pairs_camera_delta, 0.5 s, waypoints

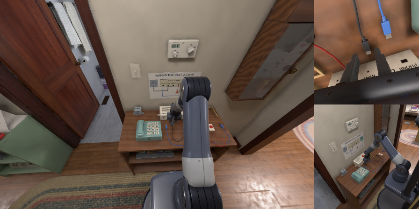R 134 147 903, 1 56 83, -100 -2 2, 32. Base. Head -3 44. Camera 788, 0 -72 -69

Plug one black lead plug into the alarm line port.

position x=-1 y=+29 z=+28 rotation rx=+0.1 ry=-0.2 rz=-0.1 | base forward=+0 left=+0 turn_left=+0.0 | head pan=-0.4 tilt=+0.1
